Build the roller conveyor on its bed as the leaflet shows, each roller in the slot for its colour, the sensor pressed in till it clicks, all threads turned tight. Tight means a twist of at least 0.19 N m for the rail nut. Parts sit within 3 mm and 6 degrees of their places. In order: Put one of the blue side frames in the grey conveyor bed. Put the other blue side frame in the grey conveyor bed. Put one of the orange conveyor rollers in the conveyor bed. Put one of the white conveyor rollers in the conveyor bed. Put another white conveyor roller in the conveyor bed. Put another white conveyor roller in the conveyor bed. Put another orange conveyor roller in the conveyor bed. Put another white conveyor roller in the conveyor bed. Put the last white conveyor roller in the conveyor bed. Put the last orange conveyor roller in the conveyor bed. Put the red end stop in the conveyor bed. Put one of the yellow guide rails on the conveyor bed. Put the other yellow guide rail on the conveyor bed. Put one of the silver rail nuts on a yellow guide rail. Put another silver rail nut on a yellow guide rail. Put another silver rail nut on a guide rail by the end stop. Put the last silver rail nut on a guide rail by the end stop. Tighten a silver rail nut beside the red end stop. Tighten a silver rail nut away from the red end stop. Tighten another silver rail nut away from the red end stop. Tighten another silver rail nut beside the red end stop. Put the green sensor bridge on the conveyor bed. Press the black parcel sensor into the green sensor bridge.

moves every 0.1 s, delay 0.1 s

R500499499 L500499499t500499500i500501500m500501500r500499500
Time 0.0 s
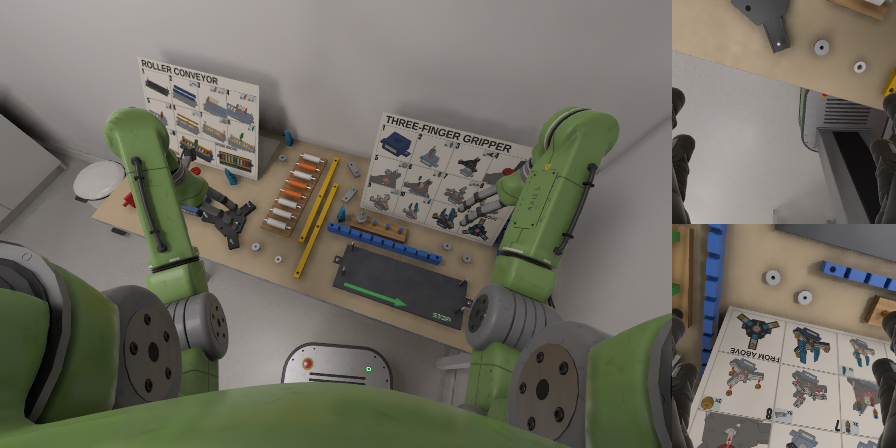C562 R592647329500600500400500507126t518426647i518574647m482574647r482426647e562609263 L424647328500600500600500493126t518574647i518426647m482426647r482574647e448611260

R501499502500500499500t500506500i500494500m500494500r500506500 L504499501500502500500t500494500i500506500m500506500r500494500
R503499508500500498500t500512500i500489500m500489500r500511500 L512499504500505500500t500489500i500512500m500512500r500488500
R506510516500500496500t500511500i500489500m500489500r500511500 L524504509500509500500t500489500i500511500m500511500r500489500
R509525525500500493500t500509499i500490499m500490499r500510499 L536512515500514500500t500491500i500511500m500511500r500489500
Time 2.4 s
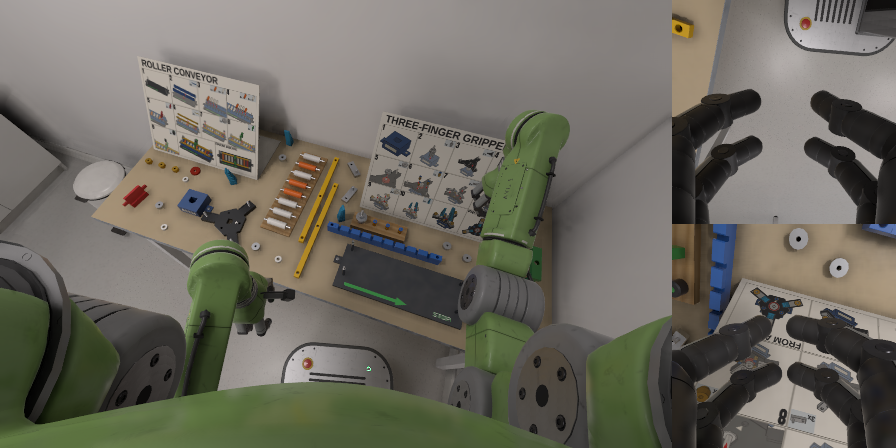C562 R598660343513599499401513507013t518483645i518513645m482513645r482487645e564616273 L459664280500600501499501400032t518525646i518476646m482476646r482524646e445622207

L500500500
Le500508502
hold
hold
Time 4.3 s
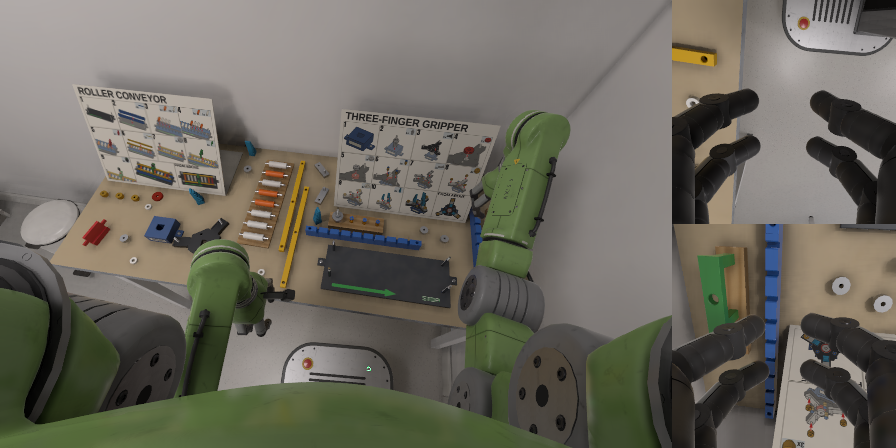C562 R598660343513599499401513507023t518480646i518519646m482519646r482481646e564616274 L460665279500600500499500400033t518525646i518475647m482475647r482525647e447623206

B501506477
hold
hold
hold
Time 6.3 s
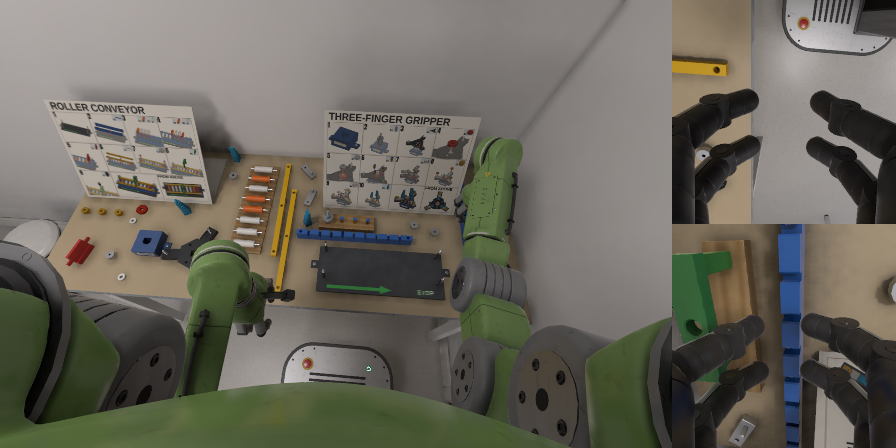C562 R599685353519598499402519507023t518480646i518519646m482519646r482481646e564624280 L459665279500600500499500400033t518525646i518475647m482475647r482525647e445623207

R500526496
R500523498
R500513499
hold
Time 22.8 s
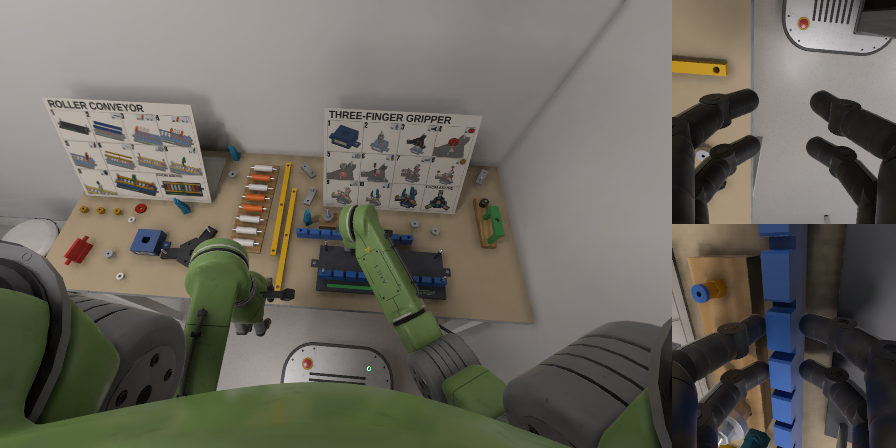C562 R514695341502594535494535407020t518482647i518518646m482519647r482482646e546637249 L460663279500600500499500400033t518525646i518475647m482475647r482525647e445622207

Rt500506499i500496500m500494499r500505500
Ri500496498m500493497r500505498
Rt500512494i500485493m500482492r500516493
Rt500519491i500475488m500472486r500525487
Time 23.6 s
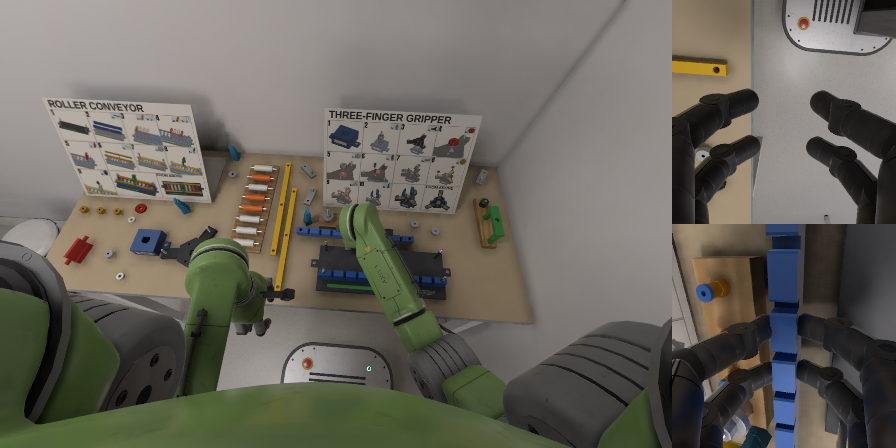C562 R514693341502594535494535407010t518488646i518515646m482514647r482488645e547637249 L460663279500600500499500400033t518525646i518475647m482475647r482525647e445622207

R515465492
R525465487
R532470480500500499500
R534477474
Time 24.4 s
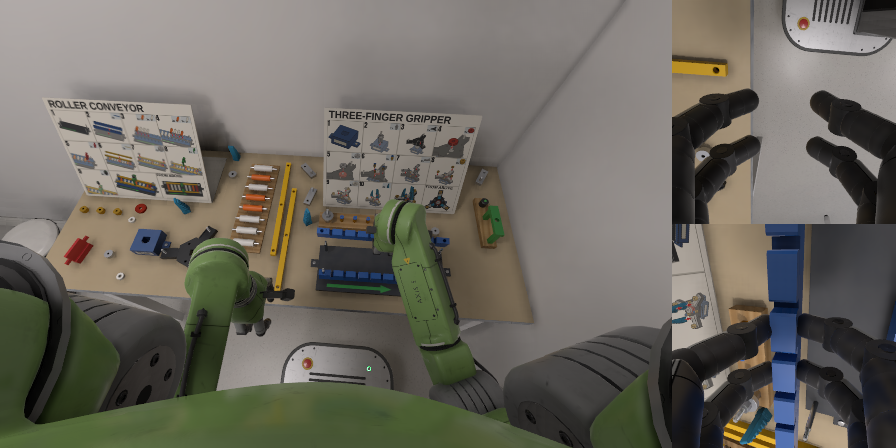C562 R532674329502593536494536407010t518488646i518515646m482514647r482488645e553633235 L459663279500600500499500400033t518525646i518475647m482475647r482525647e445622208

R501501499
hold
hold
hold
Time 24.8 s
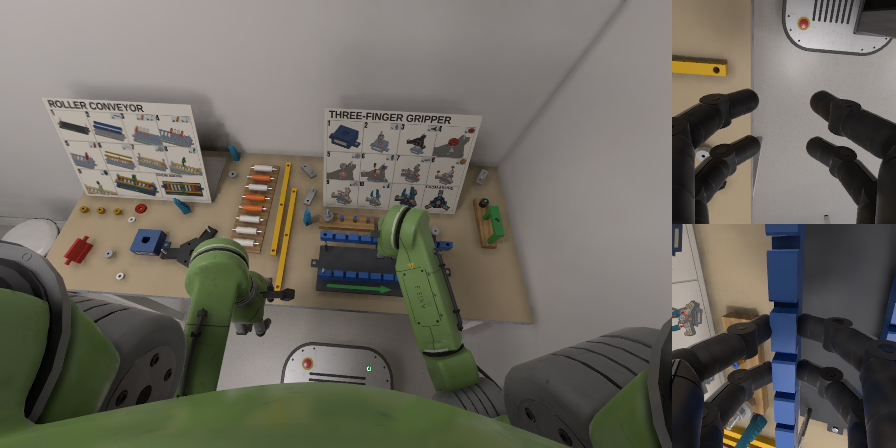C562 R533675328502594535494535407010t518488646i518515646m482514647r482488645e553633233 L460663279500600500499500400033t518525646i518475647m482475647r482525647e445622207

R500499500499500500500
R500499500497500500500
R501499500497500500500
R501499500497500500500
R500499500497500500500
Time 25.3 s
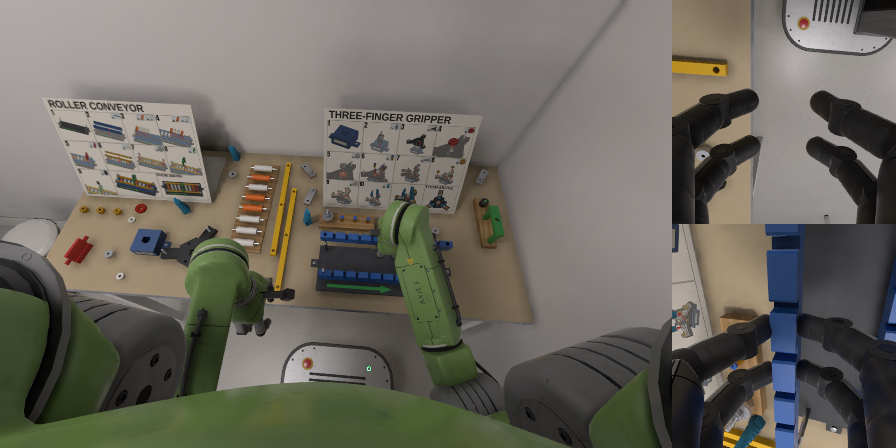C562 R533675328502594533494533406010t518488646i518515646m482514647r482488645e553633235 L460663279500600500499500400033t518525646i518475647m482475647r482525647e445622207

R500499500497499500500
R500499500497499500500
R500499500497500500500
R500499500497500500500
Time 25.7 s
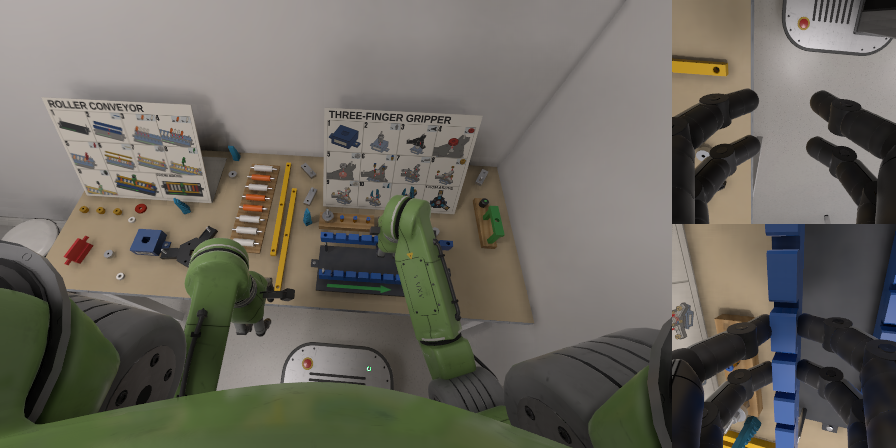C562 R533675328502596528495529404010t518488646i518515646m482514647r482488645e552632238 L460663279500600500499500400033t518525646i518475647m482475647r482525647e445622207

R500499501497500500500t500517492m500469483r500524488
R500499501497500500500
R500499500497500500500
R500500500497500500500
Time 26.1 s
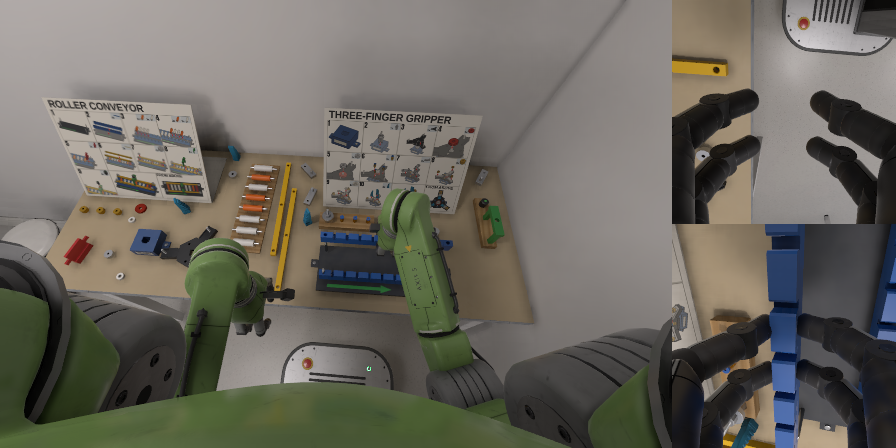C562 R533675328502597524495524403010t519488646i518515646m482514647r482488645e551632240 L460663279500600500499500400033t518525646i518475647m482475647r482525647e445622207

R500500500497500500500
R501499500497499500500
R501499500
R500499500499500500500
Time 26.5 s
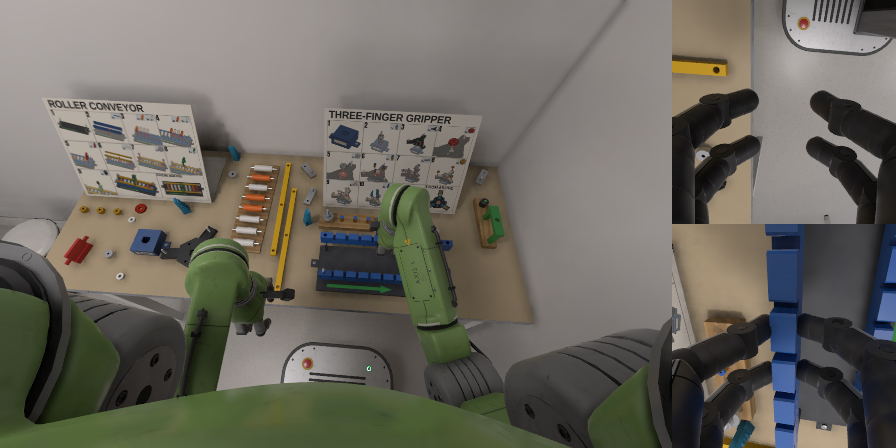C562 R533676328502598520495520402010t519488646i518515646m482514647r482488645e550631243 L460663279500600500499500400033t518525646i518475647m482475647r482525647e445622207

hold
hold
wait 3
R500500499
hold
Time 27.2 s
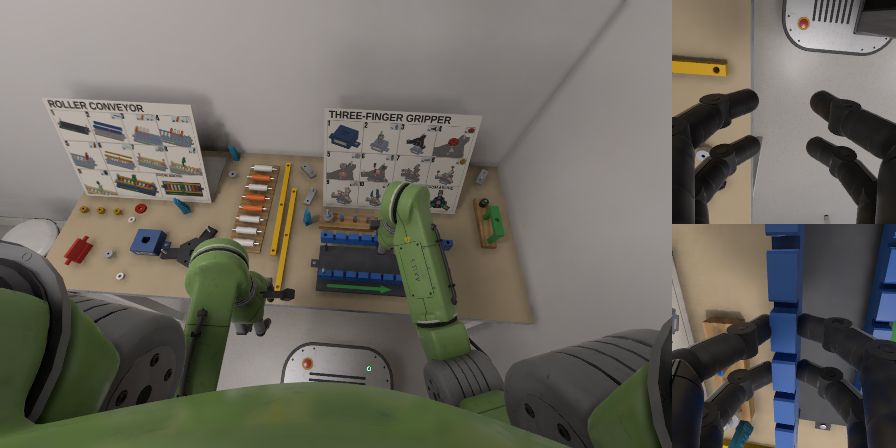C562 R533676328502598519495519402010t519488646i518515646m482514647r482488645e550631244 L460663279500600500499500400033t518525646i518475647m482475647r482525647e445622207

hold
hold
R500502499499500501500
R500504499
R500506500
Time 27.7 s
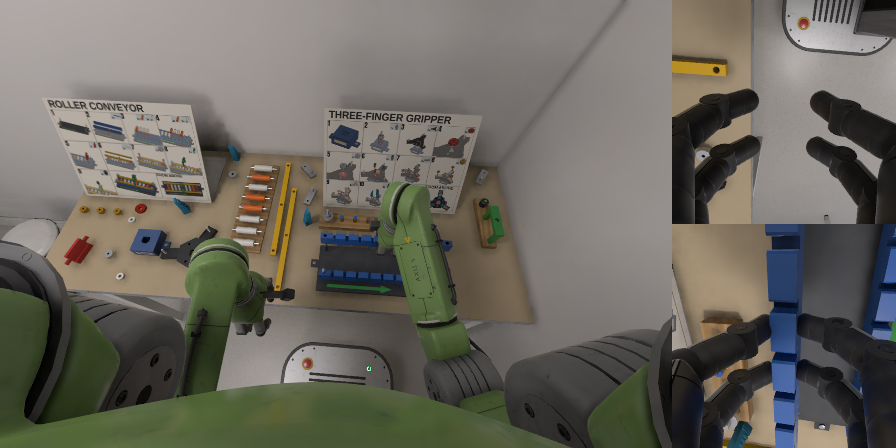C562 R533677328501598518495518402010t519488646i518515646m482514647r482488645e550631244 L460663279500600500499500400033t518525646i518475647m482475647r482525647e445622207

R500507500
R500508499
R500510499
R500515500
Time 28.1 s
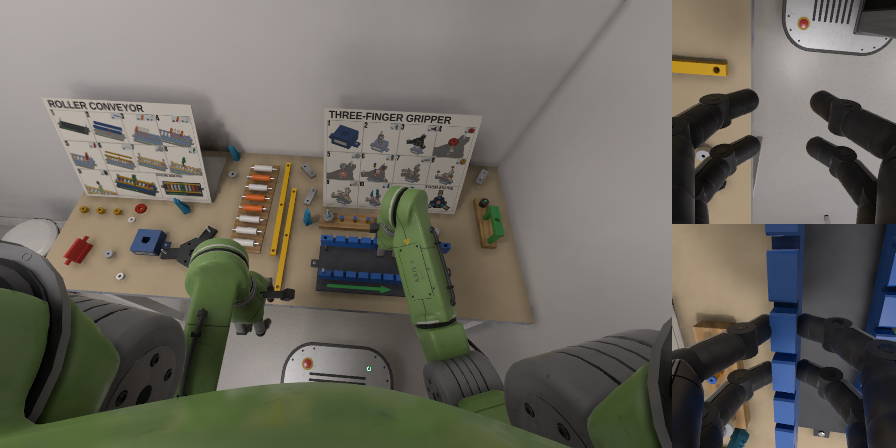C562 R533680328501598518495518402010t519488646i518515646m482514647r482488645e550632243 L460663279500600500499500400033t518525646i518475647m482475647r482525647e445622207

R500521500
R500524499
R500523499
R500518499
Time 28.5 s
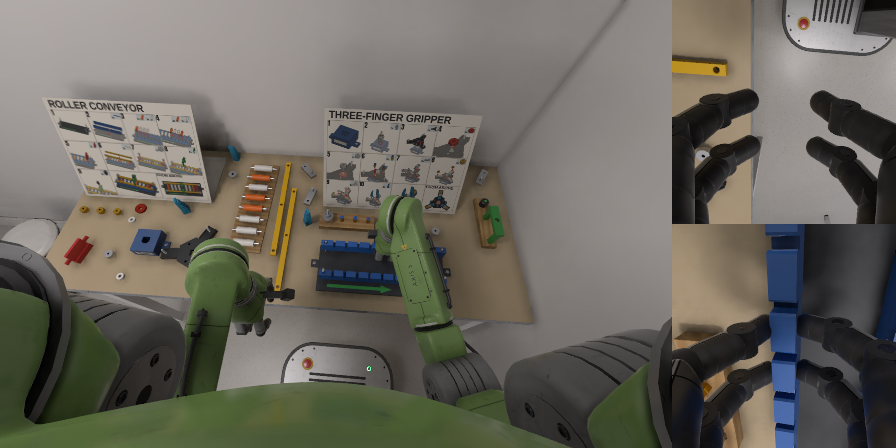C562 R533689328501598518495518402010t519488646i518515646m482514647r482488645e551634243 L460663279500600500499500400033t518525646i518475647m482475647r482525647e445622207

R500511499i500471484m500469482r500524489
R500505499
hold
hold
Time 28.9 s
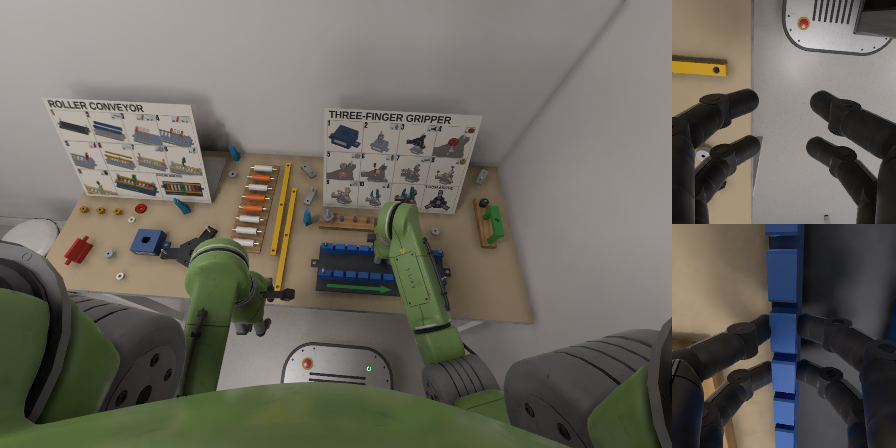C562 R533693328501598518495518402010t519488646i518514646m482514646r482487645e551636242 L460663279500600500499500400033t518525646i518475647m482475647r482525647e445622207

hold
R500499500
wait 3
R500500500t500515493i500474487m500473486r500520491
Rt500506498i500489496m500488496r500509497
Rt500499500i500501500m500501500r500500501
Rt500499500r500499500
Rt500498500i500501500m500501500r500499500
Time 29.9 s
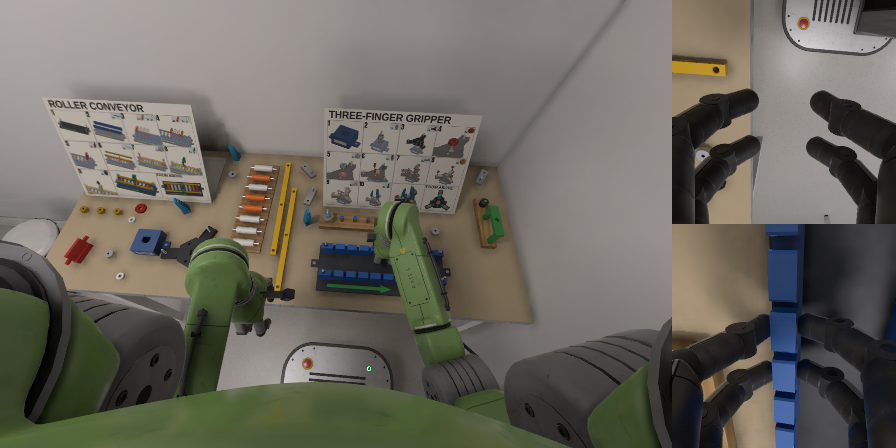C562 R533693328501598518495518402013t519487646i518516646m482515647r482487646e551636243 L460663279500600500499500400033t518525646i518475647m482475647r482525647e445622208

Ri500501499m500501499r500498499
Rt500497500i500503500m500503500r500497500
Ri500503500r500497500
Rt500497500i500501500m500502500
Rt500498500r500498500
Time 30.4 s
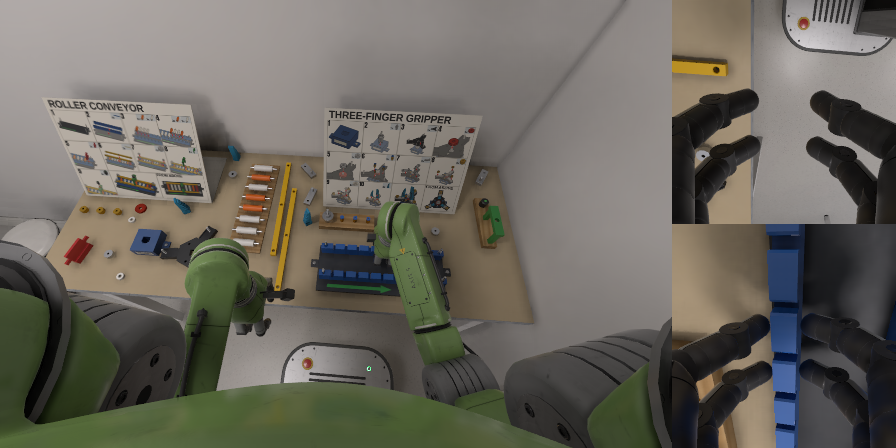C562 R533693328501598518495518402021t519483646i518520646m482519647r482483646e551636242 L460663279500600500499500400033t518525646i518475647m482475647r482525647e445622207

Rt500498500
R500493499r500499501
R501484499i500500501r500499501
R503476501499500500500
R505471504497501501500
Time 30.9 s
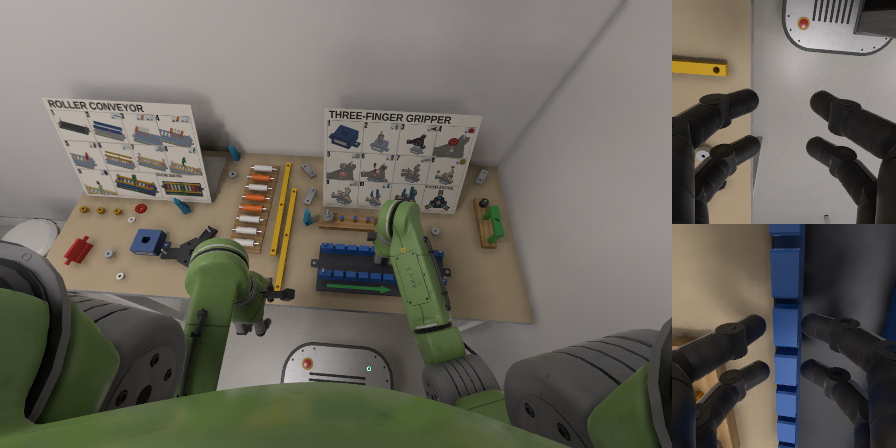C562 R533690328501598518495518402023t519481646i518519646m482520647r482481647e551635242 L460663279500600500499500400033t518525646i518475647m482475647r482525647e445622207

R513470513493502501500
R522471522489502501500
R523476524488502501500
R519482520490502500500
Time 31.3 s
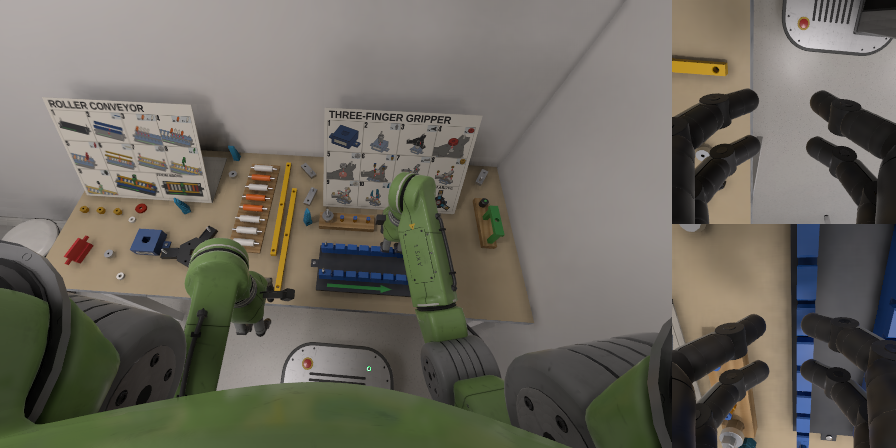C562 R538678333500600509493509401023t519481646i518520647m482520647r482481647e550630253 L460663280500600500499500400033t518525646i518475647m482475647r482525647e445623208

R512489511494502500500
hold
hold
hold
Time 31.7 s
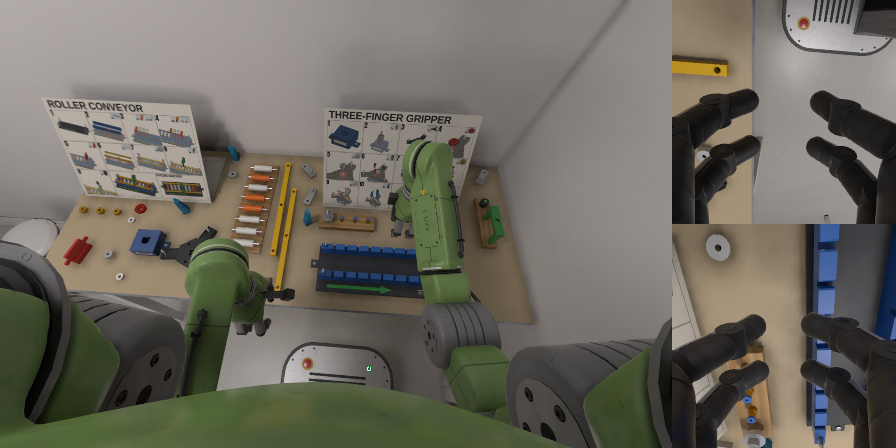C562 R544673338500600500491499400023t519481646i518519647m482520647r482481647e550625262 L460663279500600500499500400033t518525646i518475647m482475647r482525647e445622207

hold
R500500500 B500503500
B502509500
B503518500
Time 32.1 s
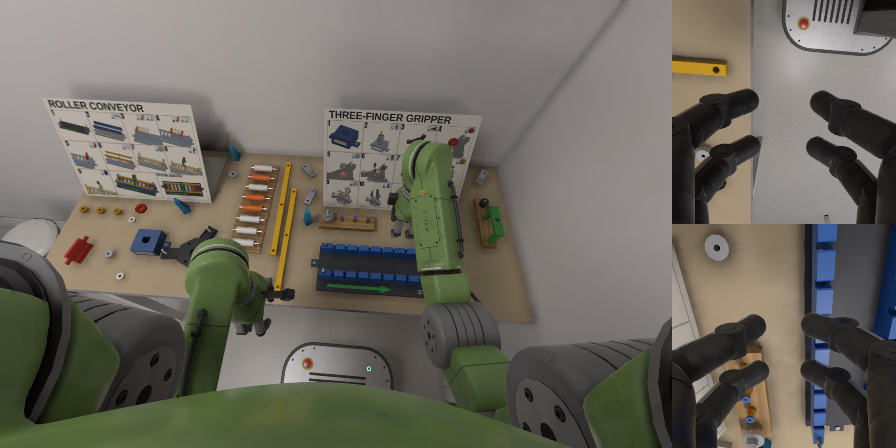C562 R544673338500600500491500400023t519481646i518519647m482520647r482481647e549625263 L459663279500600500499500400033t518525646i518475647m482475647r482525647e445622207

B505526500
B506534501
B507541501
B507547501
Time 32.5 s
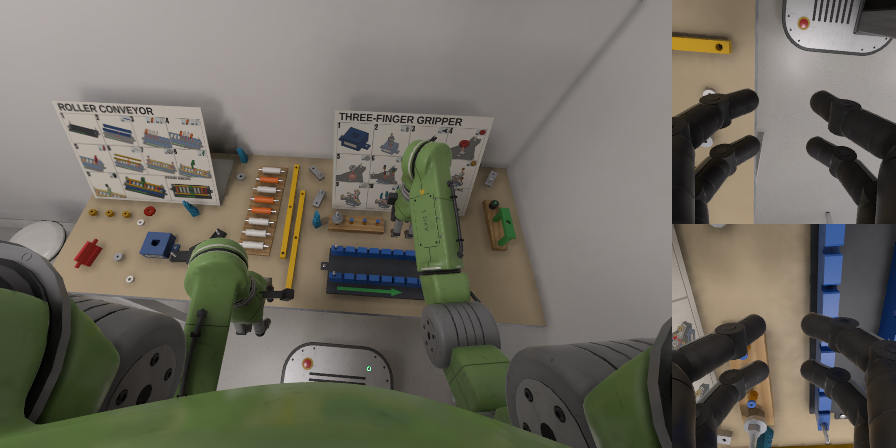C562 R543673338499600500491500400023t519481646i518519647m482520647r482481647e548625263 L459663279500600500499500400033t518525646i518475647m482475647r482525647e444623207

B509552500
B510557501
B510562501
B510565501
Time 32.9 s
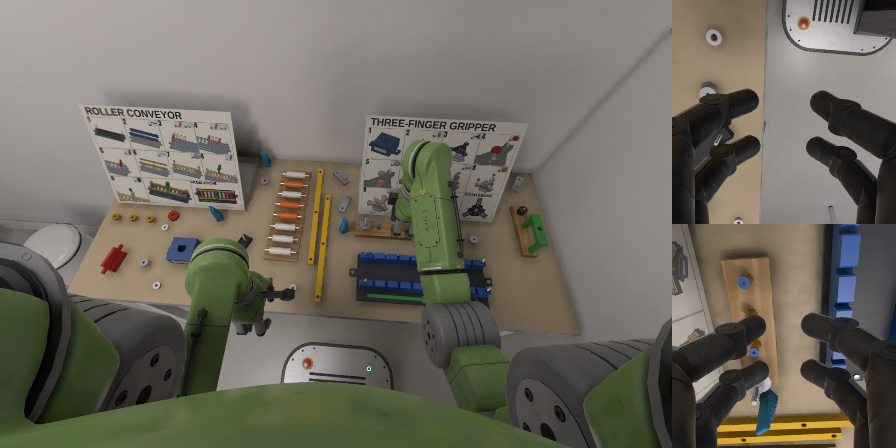C562 R543673338500600500491500400023t519481646i518519647m482520647r482481647e549625263 L459663279500600500499500400033t518525646i518475647m482475647r482525647e444622208

B511566500
B512567501
B512567501
B511566501
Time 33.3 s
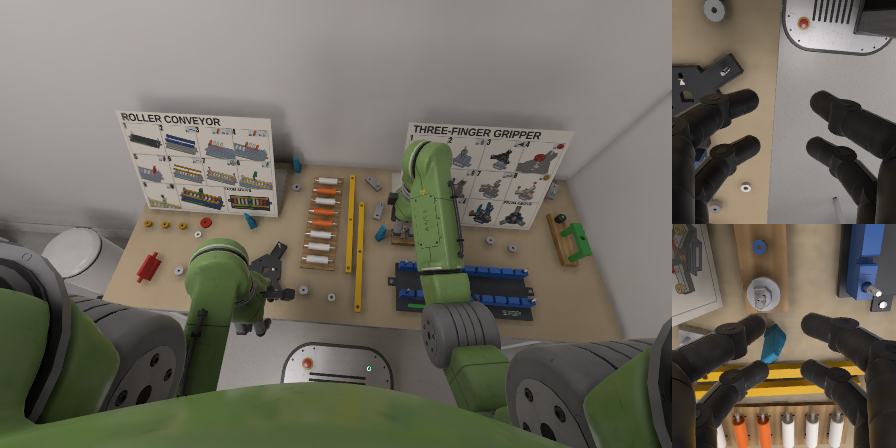C562 R544673338500600500491500400023t519481646i518519647m482520647r482481647e550625263 L460663279500600500499500400033t518525646i518475647m482475647r482525647e445622207

B510564501
B510560501
B510555501
B509551500
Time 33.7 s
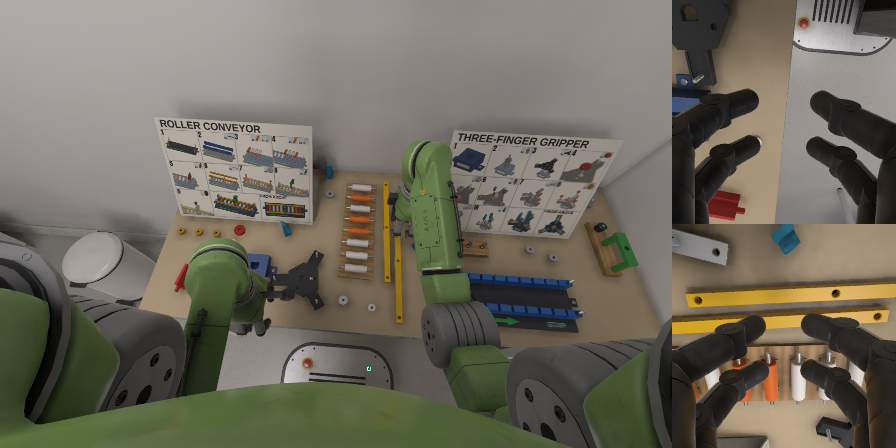C562 R544673338500600500491500400023t519481646i518519647m482520647r482481647e550625262 L460663279500600500499500400033t518525646i518475647m482475647r482525647e446622207

B507545500
B506539500
B505531501
B504524501
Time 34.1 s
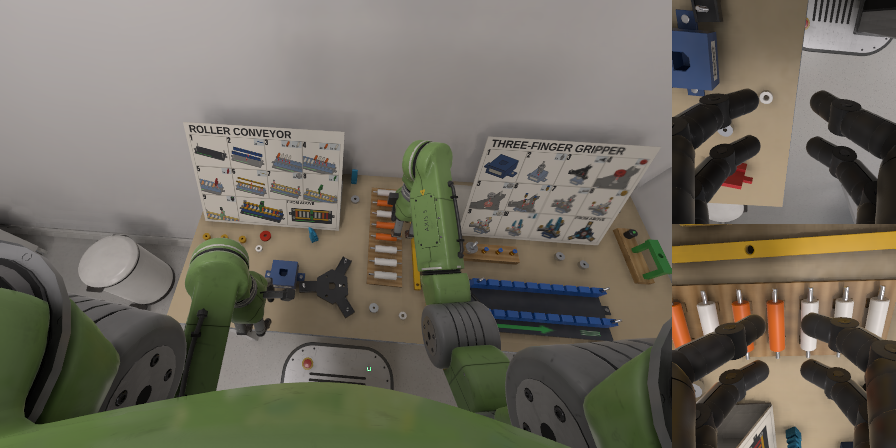C562 R544673338500600500491500400023t519481646i518519647m482520647r482481647e551625262 L460663279500600500499500400033t518525646i518475647m482475647r482525647e446622207

B503515500
B502507500
hold
hold
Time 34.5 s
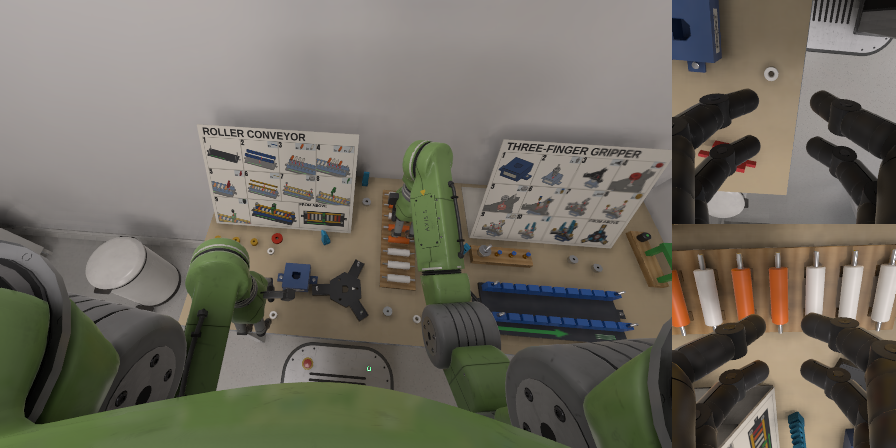C562 R545673338500600500491500400023t519481646i518519647m482520647r482481647e551625262 L460663279500600500499500400033t518525646i518475647m482475647r482525647e446622207

hold
hold
hold
R502508500
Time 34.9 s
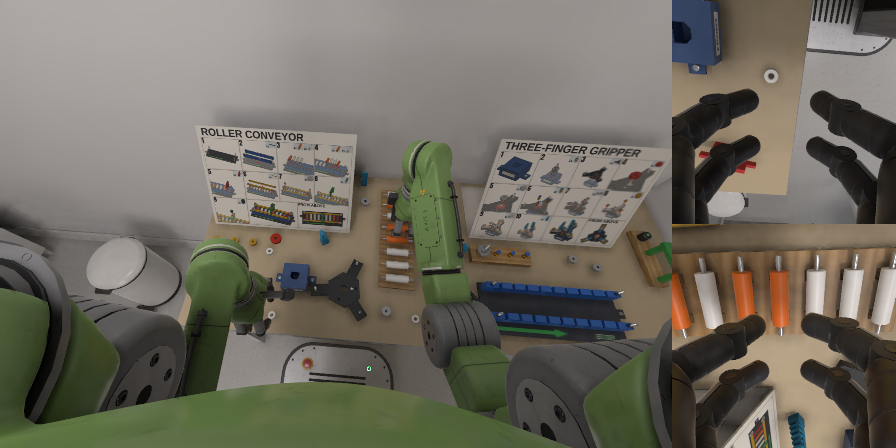C562 R543673338500600500491500400023t519481646i518519647m482520647r482481647e549625263 L459663279500600500499500400033t518525646i518475647m482475647r482525647e445622207

R506519501
R507530501
R505536501501500500500
R502536500
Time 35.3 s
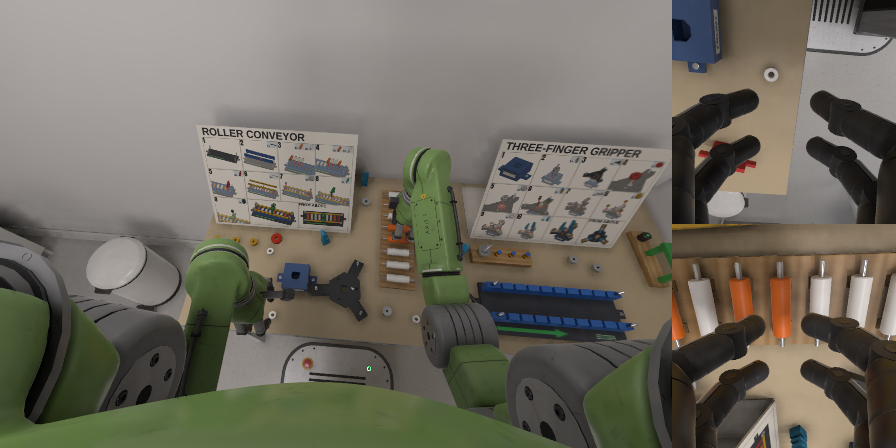C562 R546680338500600499491499400023t519481646i518519647m482520647r482481647e550628263 L460663279500600500499500400033t518525646i518475647m482475647r482525647e445622207

R501531500
R500525499
R500519499
R499510499
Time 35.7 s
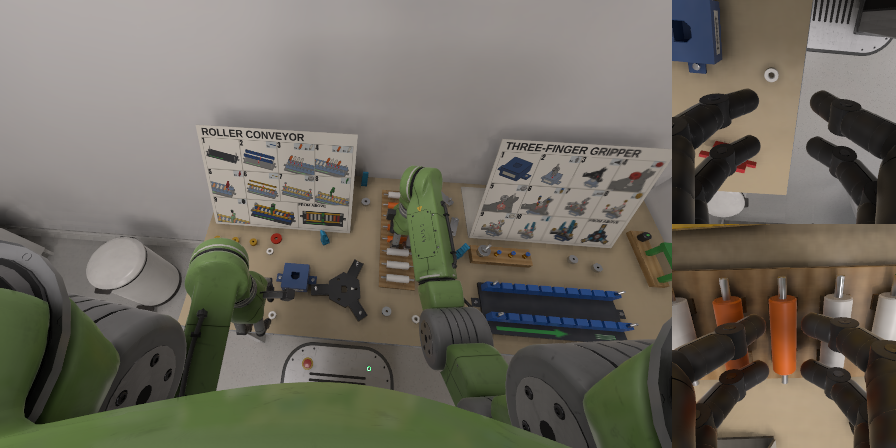C562 R546694339500600500491500400023t519481646i518519647m482520647r482481647e550632262 L460663279500600500499500400033t518525646i518475647m482475647r482525647e445622207

R500503499
Ri500501500r500499500
hold
Rt500502500i500497500m500498500r500503500
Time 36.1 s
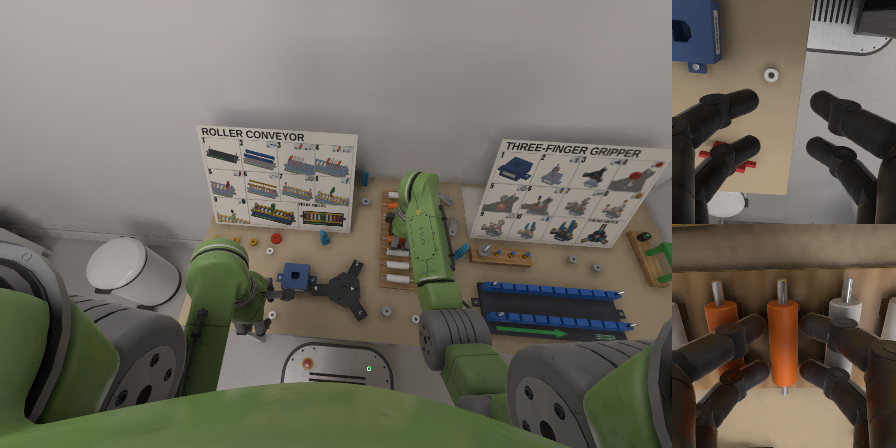C562 R546697339500600500491500400022t519481646i518519647m482519646r482481647e550633262 L460663279500600500499500400033t518525646i518475647m482475647r482525647e445622207

Rt500504500i500495500m500496500r500505500
Rt500504500i500495500m500496500r500505500
Rt500499500i500499500m500496500r500501500
Rt500505498i500491497m500492497r500509497
Rt500511495i500483492m500484493r500517492
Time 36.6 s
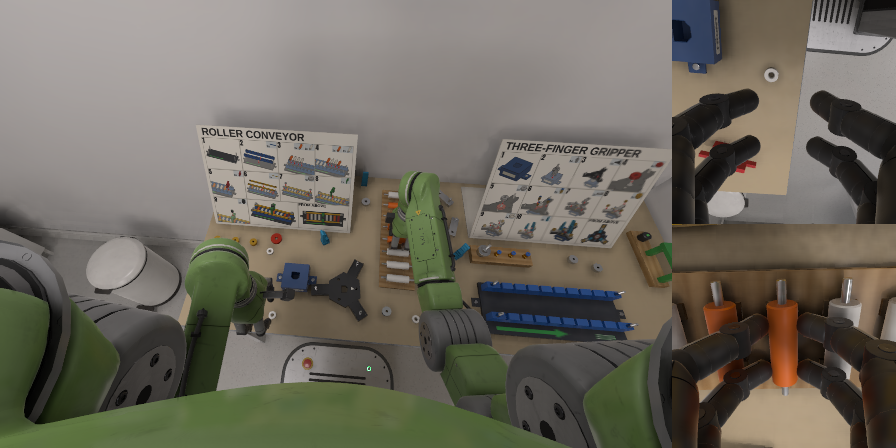C562 R546697339500600500491500400017t519483647i518516647m482516647r482483647e550633262 L460663279500600500499500400033t518525646i518475647m482475647r482525647e445622207

R500498500t500517493i500477489m500478489r500524488
R500490500m500479490r500523489
R501479499500501500500t500515494i500479490
R507471497500505501500
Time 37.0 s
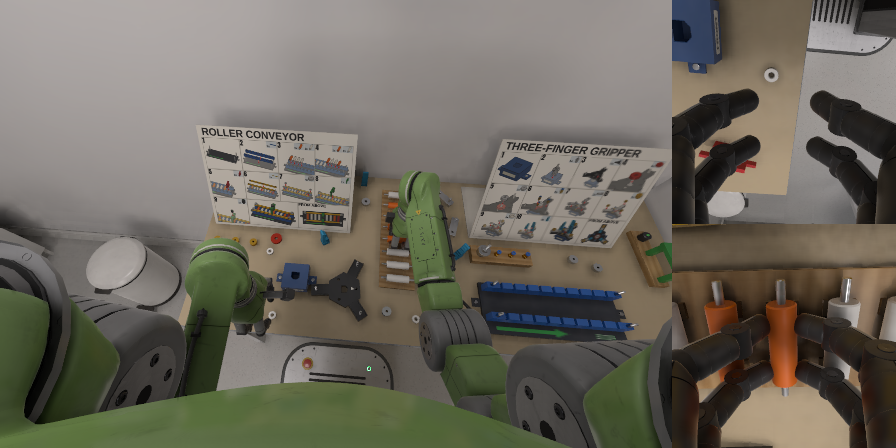C562 R546695338500600500491500400013t519485646i518514646m482515646r482485646e550633261 L460663279500600500499500400033t518525646i518475647m482475647r482525647e445622207

R516467494500511502500
R529467490499520504500
R541470486499527506500
R548475482498531507500
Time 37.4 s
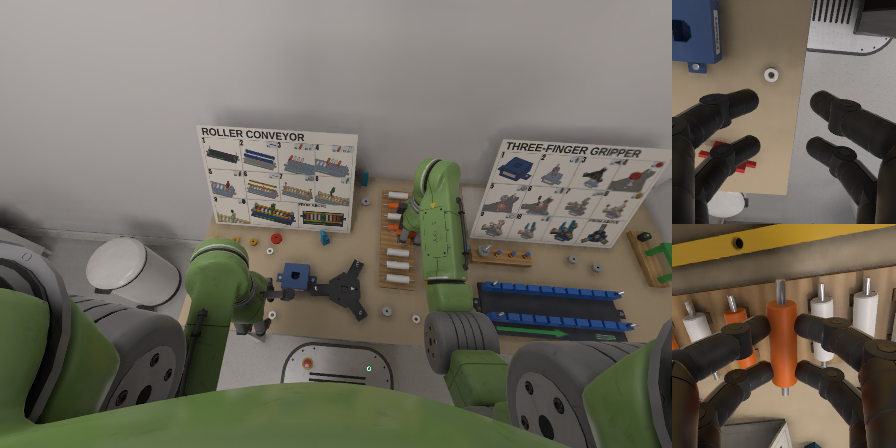C562 R552683336497600501475500403013t519485646i518514646m482515646r482485646e552630260 L460663279500600500499500400033t518525646i518475647m482475647r482525647e445622207

R551479479497531507500
R552483476496531507500
R552485473495531507500
R551488470495530506500
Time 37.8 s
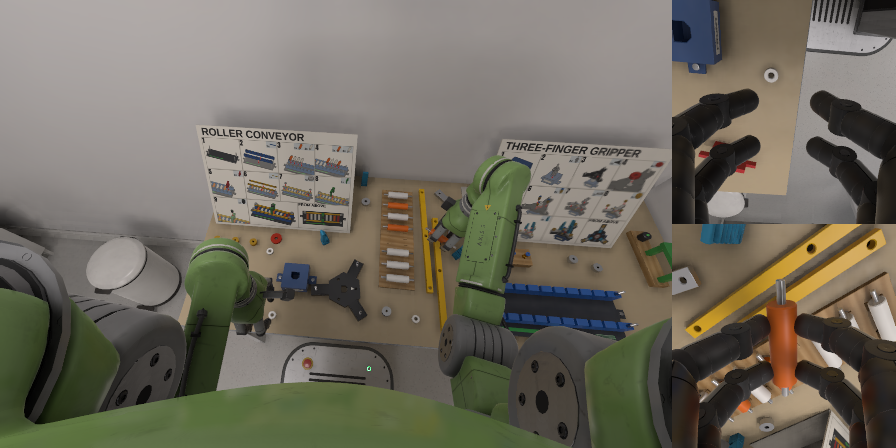C562 R572673329487599502437493423013t519485646i518514646m482515646r482485646e557627256 L459663279500600500499500400033t518525646i518475647m482475647r482525647e445622207

R550491467494530506500
R548496462493530507500
R545500458493530507500
R540506455492529507500
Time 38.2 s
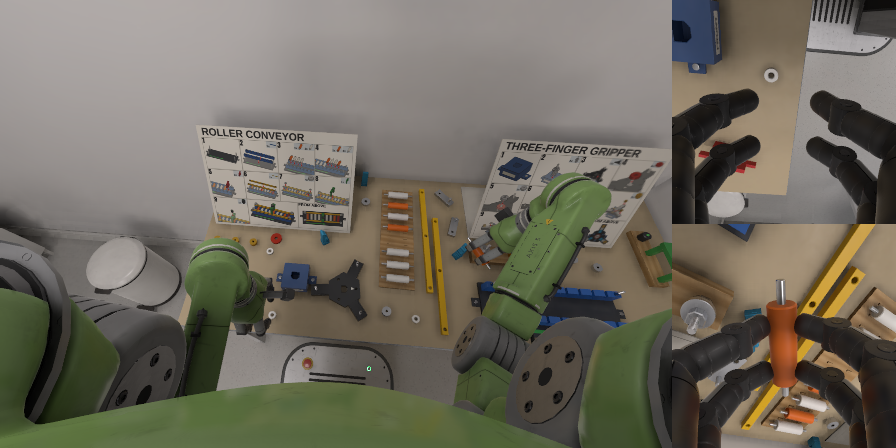C562 R593669315477597502412480458013t519485646i518514646m482515646r482485646e562624254 L460663279500600500499500400033t518525646i518475647m482475647r482525647e445622207

R534513455492527506500
R527522461492523505500
R520529469493517504500
R512531480496510502500
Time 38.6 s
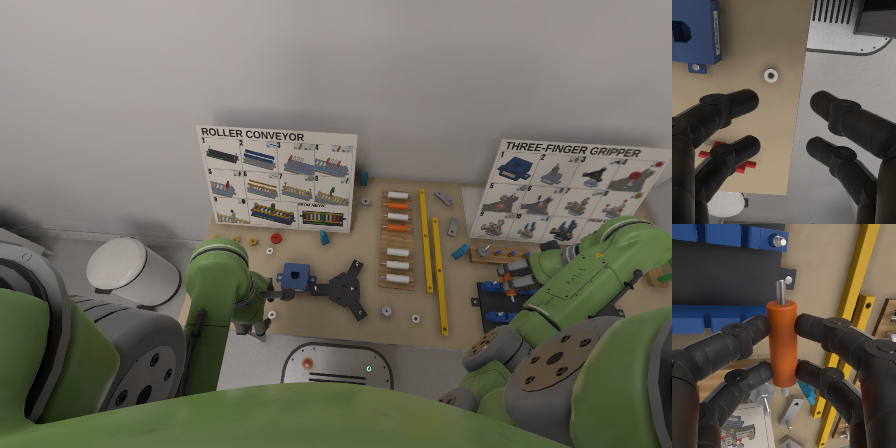C562 R607675298469595503405469496013t519485646i518514646m482515646r482485646e566624250 L459663279500600500499500400033t518525646i518475647m482475647r482525647e445622207

R505528490498505501500
R501517496499502500500
hold
hold
